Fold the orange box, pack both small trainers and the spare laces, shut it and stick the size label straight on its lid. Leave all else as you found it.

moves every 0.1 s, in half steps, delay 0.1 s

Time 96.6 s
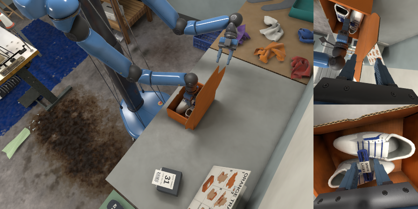C558 R512784418500600500559500581040e434719433 L557730443466557426591500458046e504715511

R499474502498500499500
R496432505
R497404501495500492500 L494510493
R504396495487500482500 L488526481
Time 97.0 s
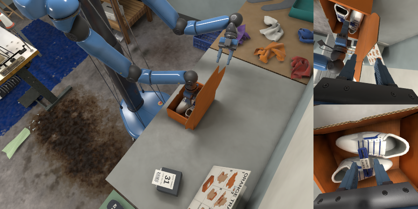C558 R512774418502600499559500581040e432721434 L557730443466557426591500458046e503715511

R511396489483500478500 L483538472
R516396485483500478500 L482542470
R520398482483500478500 L482542468
R523396479481500476500 L482542468
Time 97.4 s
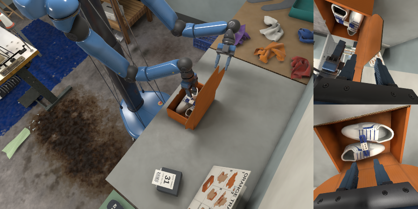C558 R515751416518597487559500581040e430722435 L554738437466557426591500458046e500717509

R523396479481500476500 L487532478
R524396477481500476500 L493514491
R526396476482502474500
R529396475480502473500
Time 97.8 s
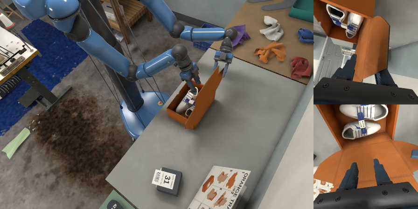C558 R519731411534591475559500581040e433720436 L551744433466557426591500458046e498718508

R532404472480500473500
R539414465481500471500
R547444454479500471500
R559486445478500473500
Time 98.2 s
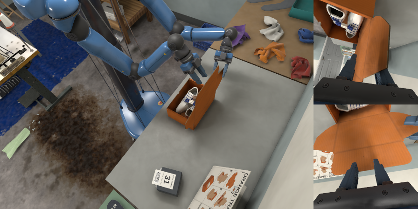C558 R528708403553575461559500580040e437717435 L551744433466557426591500458046e498718508

R551512455484500479500
R523510479 L500500500
hold
R499500502
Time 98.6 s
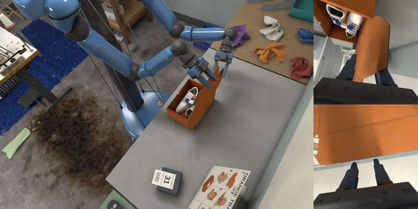C558 R536709396561565455560500580040e436718434 L551744433466557426591500458046e498718508

hold
R500502500500500500460 L500498500500500500460
R500502500 L500500500500500500460
L500500500500500500460
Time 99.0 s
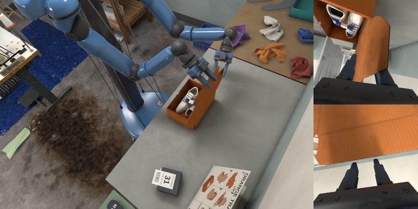C558 R536709396562564455559500580040e436718434 L551744433466557426591500458046e498718508

hold
L500498500500500500468
hold
hold
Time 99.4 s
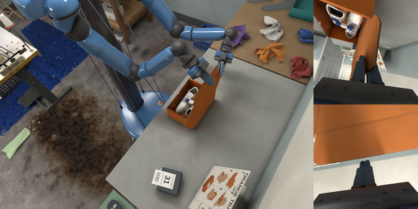C558 R536709396562564455559500580000e436718434 L551744433466557426591500458007e498717508

hold
hold
hold
R494504504
